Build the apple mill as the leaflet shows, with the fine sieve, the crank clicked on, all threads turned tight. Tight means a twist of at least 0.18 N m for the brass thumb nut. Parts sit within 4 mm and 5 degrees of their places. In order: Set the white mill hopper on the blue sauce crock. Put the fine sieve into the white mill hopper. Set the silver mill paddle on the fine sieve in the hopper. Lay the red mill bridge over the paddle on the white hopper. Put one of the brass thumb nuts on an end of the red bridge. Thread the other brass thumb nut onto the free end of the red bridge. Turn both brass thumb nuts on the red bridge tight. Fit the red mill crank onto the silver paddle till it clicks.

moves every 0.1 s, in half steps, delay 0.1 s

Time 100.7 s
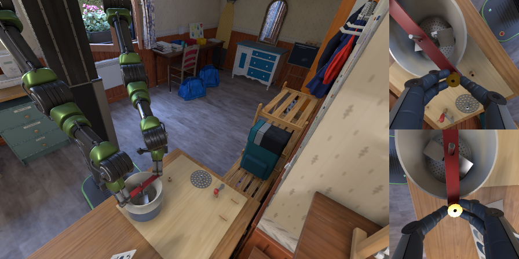C538 R441669349507599491565489425017t500482645i512516646m488516646e384585393 L472669386498599488510513599017t500518645i512484646m488484646e437587453

R501498506500646498500 L502498500498618498500
R501498506500646498500t500512495m500490496 L502498498498618498500
R501498504500646498500 L502498498498618498500
R501498504502644498500i500490496 L502498498498616498500t500488495i500511496m500509496
R502498502500636498500t500513495i500489496m500488496 L500496498498606498500
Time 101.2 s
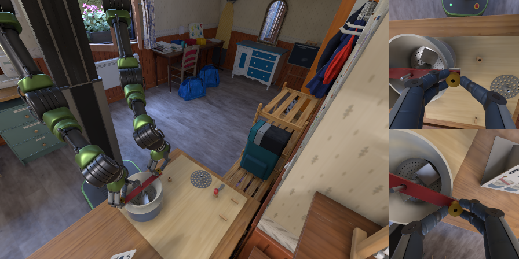C538 R442669349495599489465488407016t500483644i512517646m488516646e374594397 L473669386488599493581513557017t500518645i512484646m488484646e432594460

R500496502500620498500t500515494i500488495m500487495 L500496500498592498500t500490497i500509497m500507498
R500496502500580498500i500487495 L500496500498560498500t500491497i500508497
R499496504500542498500 Lt500490497i500509497
L500498502498510498500m500508497
hold
